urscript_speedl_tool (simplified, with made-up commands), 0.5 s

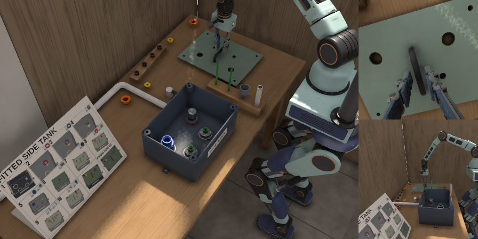R 186 1252 1450, 0 100 0, -81 0 59, 28. Base. Camera 1324, -1 78 63, 100 1 0

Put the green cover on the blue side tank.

speedl(in_tool([0.001, -0.001, 0.020, 0.00, 0.00, 0.00]), a=5)
rq_move(204)
set_base([0.000, 0.000, 0.000])
